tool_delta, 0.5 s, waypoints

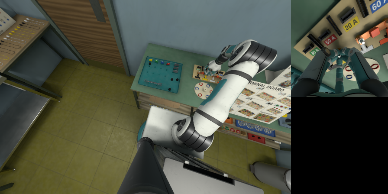R 582 770 539, -1 100 0, -30 0 -96, 9, tips 0 -12 147, 12 -4 146, 7 10 146, -8 10 146, -12 -4 145. Base. Camera 818, 0 93 36, 100 0 0

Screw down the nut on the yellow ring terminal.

R499500495500500501498t500501500i500501500m500500499r500500499l500500500 B500500500
